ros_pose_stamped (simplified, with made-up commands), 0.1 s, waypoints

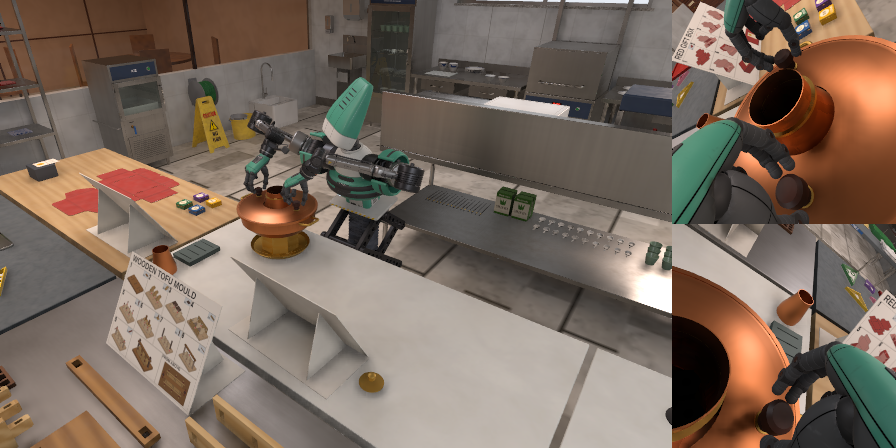R 483 -174 234, -1 -1 -100, 98 -20 0, 38, tips 15 20 124, 24 72 125, 6 73 126, -10 40 60, -22 40 55. L 478 35 235, 0 1 -100, -33 94 1, 38, tips 16 -20 125, 24 -73 125, 6 -74 125, -10 -41 61, -22 -40 55. Base. Camera 1579 1115 981, -68 -55 -48, -62 78 0
right_pose: {position: {x: 0.4828, y: -0.1741, z: 0.2340}, orientation: {x: 0.773, y: 0.634, z: -0.006, w: 0.003}}
right_gripper: {position: 0.0375}
right_thumb: {thumb_x: 0.0147, thumb_y: 0.0200, thumb_z: 0.1244}
right_index: {index_x: 0.0245, index_y: 0.0722, index_z: 0.1253}
right_middle: {middle_x: 0.0057, middle_y: 0.0729, middle_z: 0.1258}
right_ring: {ring_x: -0.0099, ring_y: 0.0404, ring_z: 0.0604}
right_little: {little_x: -0.0217, little_y: 0.0403, little_z: 0.0545}
left_pose: {position: {x: 0.4784, y: 0.0345, z: 0.2352}, orientation: {x: -0.166, y: 0.986, z: 0.004, w: 0.000}}
left_gripper: {position: 0.0382}
left_thumb: {thumb_x: 0.0155, thumb_y: -0.0204, thumb_z: 0.1246}
left_index: {index_x: 0.0236, index_y: -0.0733, index_z: 0.1254}
left_middle: {middle_x: 0.0062, middle_y: -0.0739, middle_z: 0.1252}
left_ring: {ring_x: -0.0099, ring_y: -0.0414, ring_z: 0.0608}
left_little: {little_x: -0.0217, little_y: -0.0402, little_z: 0.0548}
base: {forward: 0.0000, left: 0.0000, turn_left: 0.000}

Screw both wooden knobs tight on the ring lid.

right_pose: {position: {x: 0.4818, y: -0.1747, z: 0.2335}, orientation: {x: 0.591, y: 0.807, z: -0.002, w: 0.001}}
right_gripper: {position: 0.0377}
right_thumb: {thumb_x: 0.0153, thumb_y: 0.0206, thumb_z: 0.1244}
right_index: {index_x: 0.0245, index_y: 0.0724, index_z: 0.1253}
right_middle: {middle_x: 0.0057, middle_y: 0.0731, middle_z: 0.1258}
right_ring: {ring_x: -0.0102, ring_y: 0.0408, ring_z: 0.0637}
right_little: {little_x: -0.0208, little_y: 0.0384, little_z: 0.0579}
left_pose: {position: {x: 0.4786, y: 0.0337, z: 0.2354}, orientation: {x: -0.404, y: 0.915, z: 0.000, w: -0.001}}
left_gripper: {position: 0.0378}
left_thumb: {thumb_x: 0.0162, thumb_y: -0.0202, thumb_z: 0.1246}
left_index: {index_x: 0.0233, index_y: -0.0730, index_z: 0.1253}
left_middle: {middle_x: 0.0067, middle_y: -0.0738, middle_z: 0.1252}
left_ring: {ring_x: -0.0100, ring_y: -0.0410, ring_z: 0.0629}
left_little: {little_x: -0.0209, little_y: -0.0396, little_z: 0.0567}
base: {forward: 0.0001, left: 0.0001, turn_left: 0.000}
